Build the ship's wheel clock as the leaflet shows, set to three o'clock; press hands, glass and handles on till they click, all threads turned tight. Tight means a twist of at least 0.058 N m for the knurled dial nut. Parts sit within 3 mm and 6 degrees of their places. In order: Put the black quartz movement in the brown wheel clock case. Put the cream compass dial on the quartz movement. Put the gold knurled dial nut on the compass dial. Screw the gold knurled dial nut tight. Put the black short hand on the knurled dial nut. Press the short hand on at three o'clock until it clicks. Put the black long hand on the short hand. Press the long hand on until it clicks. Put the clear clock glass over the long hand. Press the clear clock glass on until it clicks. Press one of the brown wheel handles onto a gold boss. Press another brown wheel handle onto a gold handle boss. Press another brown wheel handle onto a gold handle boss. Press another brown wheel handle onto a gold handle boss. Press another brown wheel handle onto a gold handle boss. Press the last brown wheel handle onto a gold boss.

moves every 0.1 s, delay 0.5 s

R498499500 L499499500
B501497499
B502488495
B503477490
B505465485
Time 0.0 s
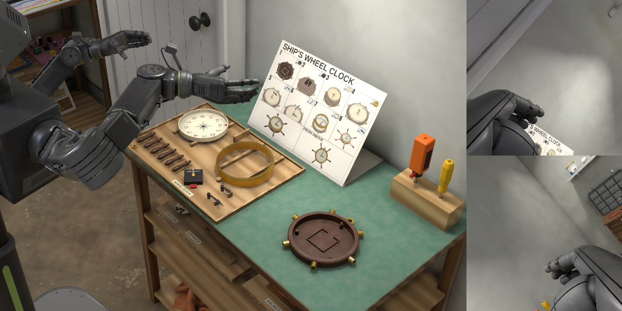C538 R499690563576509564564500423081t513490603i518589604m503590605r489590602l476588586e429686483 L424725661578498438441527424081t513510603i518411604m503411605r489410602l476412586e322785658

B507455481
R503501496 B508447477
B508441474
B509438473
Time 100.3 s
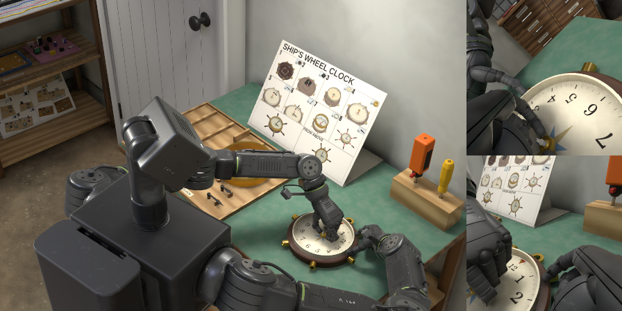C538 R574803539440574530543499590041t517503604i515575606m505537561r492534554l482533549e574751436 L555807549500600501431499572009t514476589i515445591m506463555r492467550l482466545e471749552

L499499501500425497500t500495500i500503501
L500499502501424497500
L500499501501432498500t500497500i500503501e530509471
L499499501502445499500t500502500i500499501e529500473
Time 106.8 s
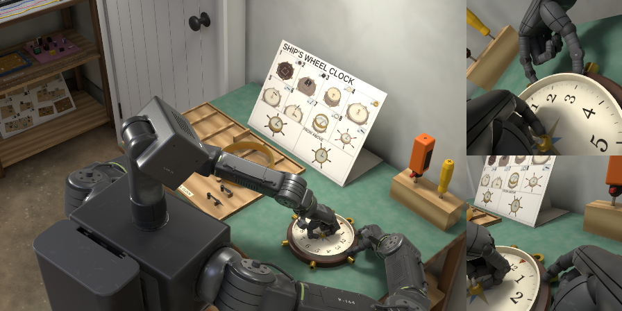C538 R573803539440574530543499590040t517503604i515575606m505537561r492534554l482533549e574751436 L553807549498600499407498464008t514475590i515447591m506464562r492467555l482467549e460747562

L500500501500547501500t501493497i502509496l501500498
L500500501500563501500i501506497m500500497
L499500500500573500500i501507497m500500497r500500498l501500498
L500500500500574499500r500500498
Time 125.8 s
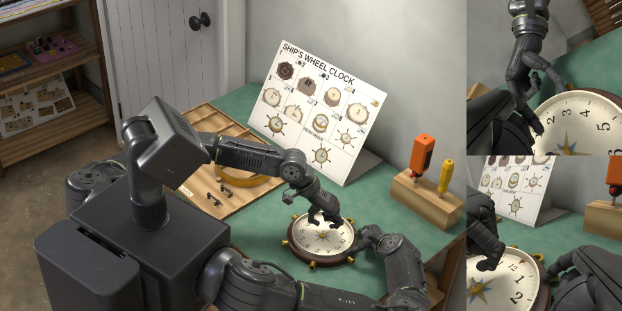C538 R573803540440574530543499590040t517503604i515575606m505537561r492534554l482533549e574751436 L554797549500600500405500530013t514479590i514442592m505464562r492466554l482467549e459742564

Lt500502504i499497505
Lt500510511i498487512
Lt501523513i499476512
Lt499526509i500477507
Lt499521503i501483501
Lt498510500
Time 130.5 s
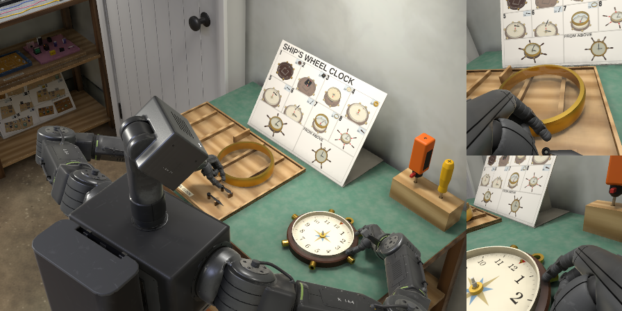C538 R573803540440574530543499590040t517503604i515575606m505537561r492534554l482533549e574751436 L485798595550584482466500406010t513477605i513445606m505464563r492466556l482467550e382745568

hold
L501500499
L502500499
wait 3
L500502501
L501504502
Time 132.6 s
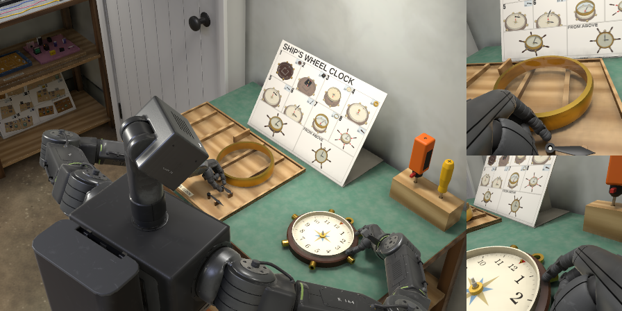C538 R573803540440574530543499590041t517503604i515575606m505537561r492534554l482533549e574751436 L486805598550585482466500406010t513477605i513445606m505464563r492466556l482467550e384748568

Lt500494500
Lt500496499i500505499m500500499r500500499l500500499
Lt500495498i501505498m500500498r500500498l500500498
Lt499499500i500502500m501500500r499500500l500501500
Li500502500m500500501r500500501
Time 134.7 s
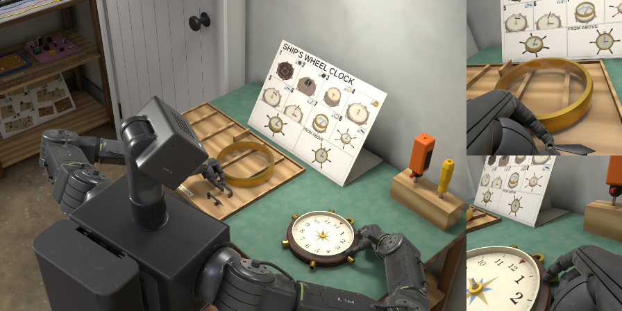C538 R573803540440574530543499590041t517503604i515575606m505537561r492534554l482533549e574751436 L486802598550584482467500406001t512471605i513451606m505463559r492466552l482467547e384748568

L559495455t500495499i501505499e560518506
L559497455t500496499m500500499r500500499l500500499e563517502
L559499454i500504499e565518497
L559500454t500497499i500503499e567516493
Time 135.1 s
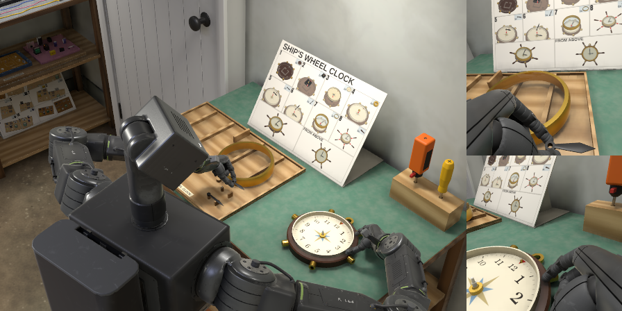C538 R573803540440574530543499590041t517503604i515575606m505537561r492534554l482533549e574751436 L496795591550585482467500406001t513471605i513451605m505463560r492466553l482467548e391748571

L559501455500500499500e567515488
L559503455e567513484
L557504456t500498499i500502499m500500501r500500501l500500501
L552506460t500498500
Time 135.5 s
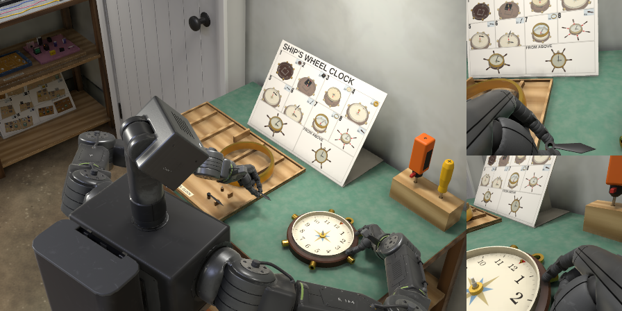C538 R573803540440574530543499590041t517503604i515575606m505537561r492534554l482533549e574751436 L514794578550585482466500406001t513471605i513451606m505463560r492466554l482467548e409754573

L545506465
L535508472t501495499i501505499
L526508479t501494498m500500499r500500499l501500499e529504484
L517508486t501495498i501504499m500500498
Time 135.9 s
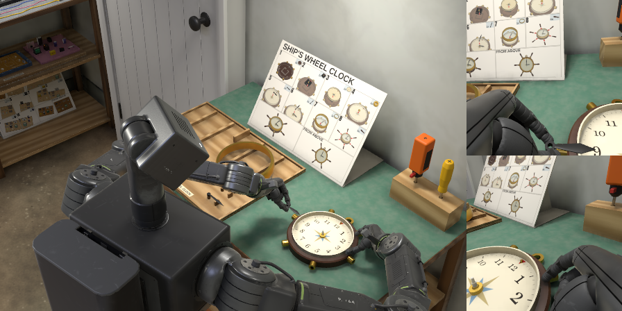C538 R573803540440574530543499590041t517503604i515575606m505537561r492534554l482533549e574751436 L533794564550585482466500406001t513471604i513451606m505463560r492466553l482467548e429759571

L511506492t500497499i500503499
L506504496
Lm500500501
hold
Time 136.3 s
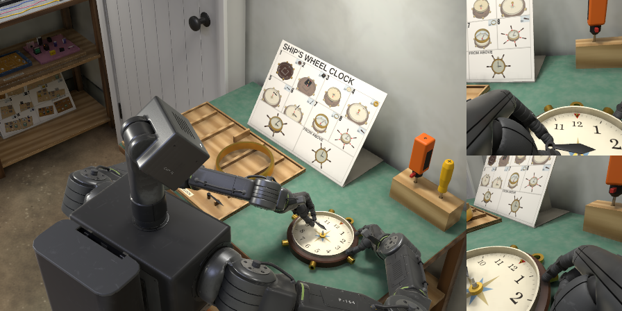C538 R573803540440574530543499590041t517503604i515575606m505537561r492534554l482533549e574751436 L548796552550584482466500406001t513471605i513451605m506463561r492466554l482467549e446762564

Lt500497500l500500501
Li500502500r500500501
hold
Lt500498499m500500501
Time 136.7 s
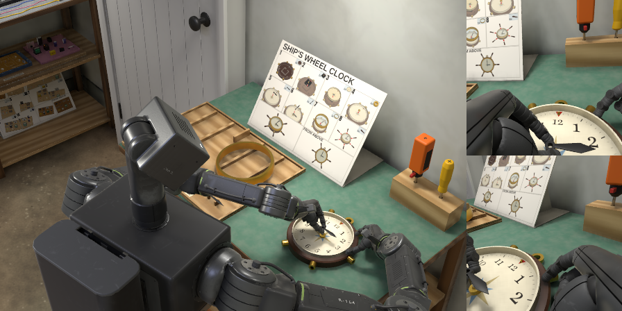C538 R573803540440574530543499590040t517503604i515575606m505537561r492534554l482533549e574751436 L553798548550584482466500406001t513471604i513451606m506463559r492466553l482467548e451763561

hold
L499499501
L498499501
hold
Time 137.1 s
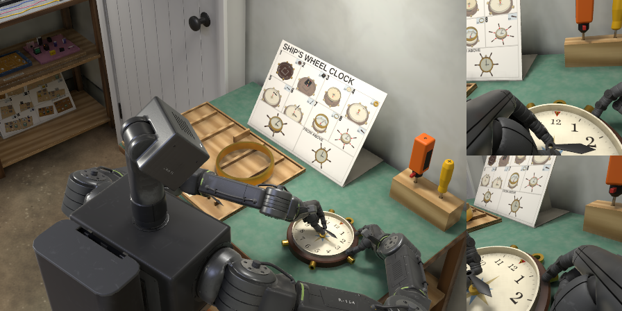C538 R573803540440574530543499590040t517503604i515575606m505537561r492534554l482533549e574751436 L553798548551584482466500406001t513471605i513451606m506463560r492466553l482467548e452763561

hold
L499500501
hold
Lr500500501l500500501
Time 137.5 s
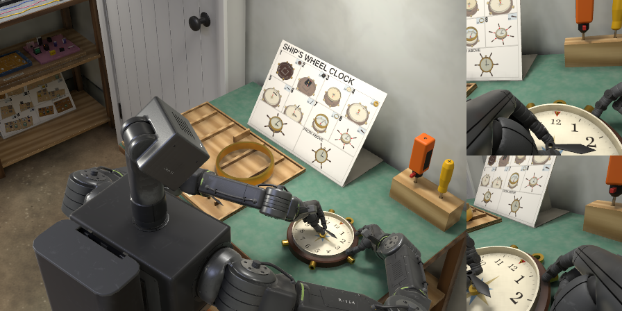C538 R573803540440574530543499590040t517503604i515575606m505537561r492534554l482533549e574751436 L553798548551584482466500406001t513471605i513451606m506463561r492466554l482467549e452763561

hold
L499501500500500498500
L499502501501501495500
L499503501501502493500
L499504500
L499505500500501496500
L499505500
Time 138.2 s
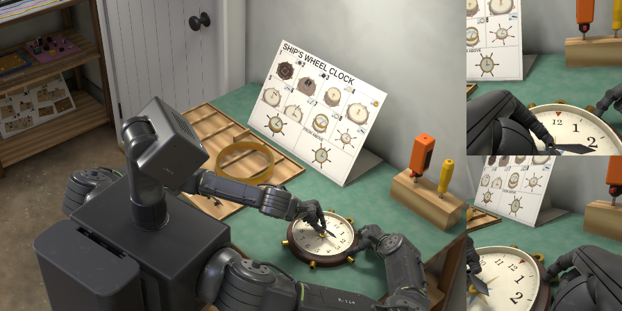C538 R573803540440574530543499590040t517503604i515575606m505537561r492534554l482533549e574751436 L553798548551584482466500406001t513471605i513451606m506463561r492466554l482467549e451763561

L499506500
L499505500
L499505500
hold
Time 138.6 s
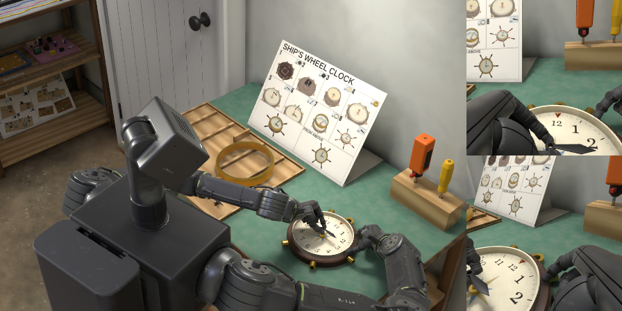C538 R573803540440574530543499590040t517503604i515575606m505537561r492534554l482533549e574751436 L553799549555582482464503407001t513471605i513451606m506463561r492466555l482467549e449764561

L499502501
hold
L499501501
L499501500
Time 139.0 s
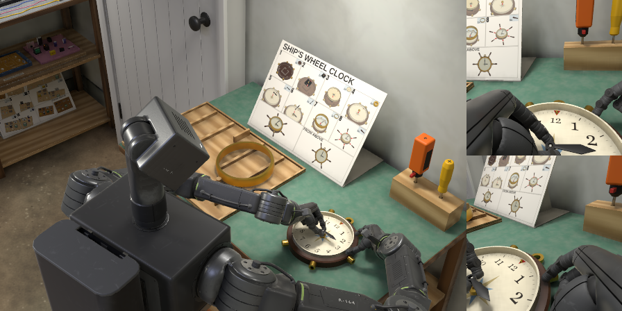C538 R573803540440574530543499590040t517503604i515575606m505537561r492534554l482533549e574751436 L553800549556581482464503407001t513471605i513451606m506463561r492466555l482467549e448766560

hold
L500502500
hold
hold
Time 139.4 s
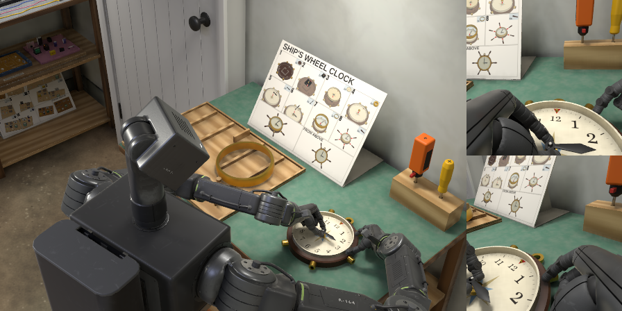C538 R573803540440574530543499590040t517503604i515575606m505537561r492534554l482533549e574751436 L553801549556581482464504407001t513471605i513451606m506463561r492466555l482467549e448766560

hold
hold
hold
hold
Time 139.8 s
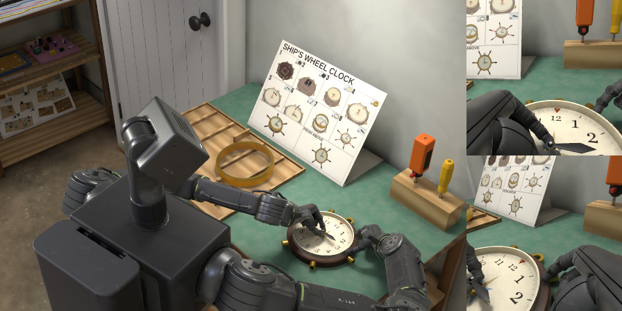C538 R573803540440574530543499590040t517503604i515575606m505537561r492534554l482533549e574751436 L553801549556581482464504407001t513471604i513451606m506463561r492466555l482467549e448766560

hold
L499500501
hold
L499500500
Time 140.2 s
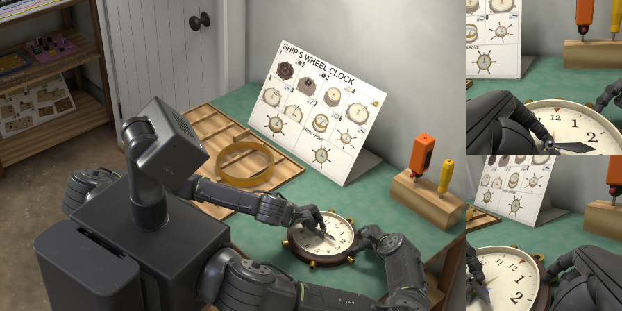C538 R573803540440574530543499590040t517503604i515575606m505537561r492534554l482533549e574751436 L553802549556581482464504407001t513471604i513451606m506463561r492466555l482467549e448767560

hold
hold
hold
L500500500
hold
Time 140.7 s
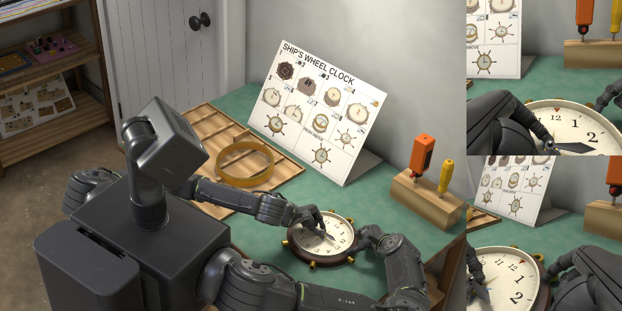C538 R573803540440574530543499590040t517503604i515575606m505537561r492534554l482533549e574751436 L553802549556581482464503407001t513471604i513451606m506463561r492466555l482467549e448767560

L500500501
L499500501
hold
hold
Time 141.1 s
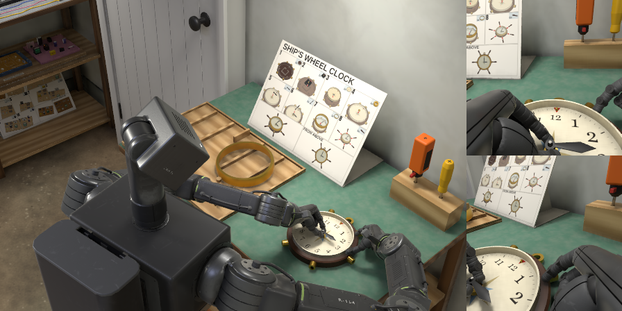C538 R573803540440574530543499590040t517503604i515575606m505537561r492534554l482533549e574751436 L553802549556581482464504407001t513471604i513451606m506463561r492466555l482467549e448767560

L499500500
hold
hold
L499501500
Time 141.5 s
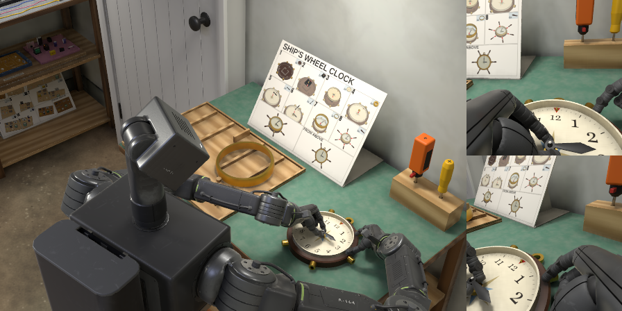C538 R573803540440574530543499590040t517503604i515575606m505537561r492534554l482533549e574751436 L553802549556581482464503407001t513471604i513451606m506463561r492466555l482467549e448767560

L499502500t500499500
Li500501500
Lt500501500i500499500
Lt500502500i500498500
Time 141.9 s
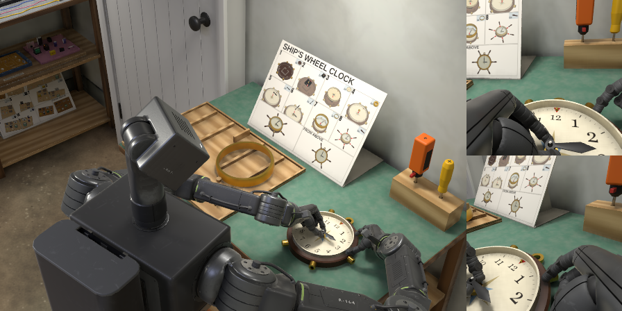C538 R573803540440574530543499590040t517503604i515575606m505537561r492534554l482533549e574751436 L553802549556581482464504407001t513471604i513451606m506463561r492466555l482467549e448767560

Lt500503500i500498500
Lt500503500i499497500
Lt500505500i499493500
Lt500502500i499494499m500500501
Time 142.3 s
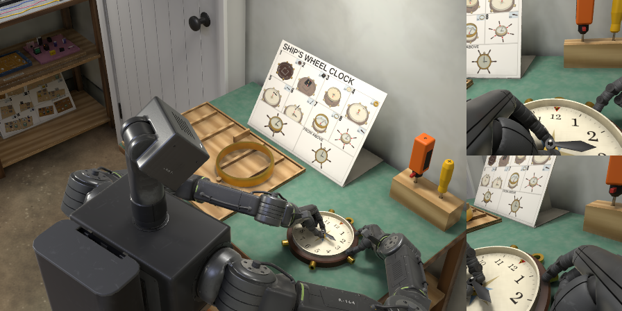C538 R573803540440574530543499590040t517503604i515575606m505537561r492534554l482533549e574751436 L553802549556581482464504407001t513471605i513451606m506463561r492466555l482467549e448767560

Li500497499r500500501
Li500500499
Li500501500l500500501
Li500501500m500500501
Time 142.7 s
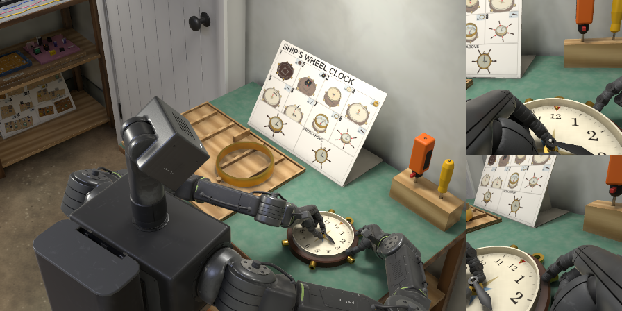C538 R573803540440574530543499590040t517503604i515575606m505537561r492534554l482533549e574751436 L553802549556581482464504407005t513474605i513449606m506463561r492466555l482467549e448767560

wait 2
L500495500i500501500
L499490500
L499485500e502491504
L499484501501501501500
L501487501503505505500
L501491501506509509500
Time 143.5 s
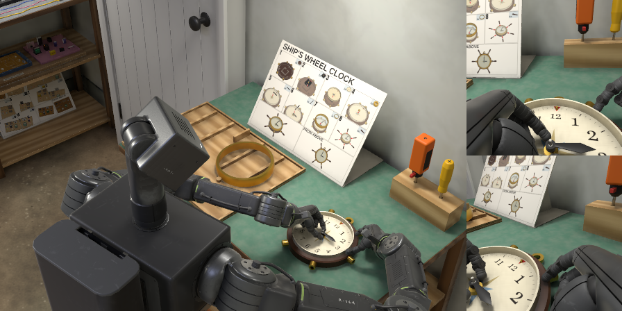C538 R573803540440574530543499590040t517503604i515575606m505537561r492534554l482533549e574751436 L553802549556581482464503407008t513475605i513445605m506463563r492466556l482467550e448767560

L502495500508512513500
L502497500510513515500
L502498499511514516500
L502498499511515517500
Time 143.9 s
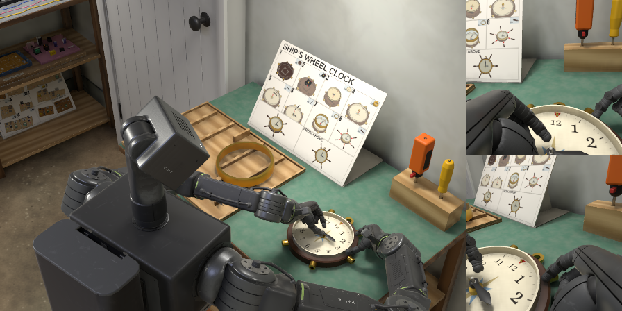C538 R573803540440574530543499590040t517503604i515575606m505537561r492534554l482533549e574751436 L553798549556581482464504407008t513475605i513446605m506463563r492466556l482467550e448765561

L502498499510515517500
L502498500510515517500e518477499
L503498499510515516500
L502499499511515516500
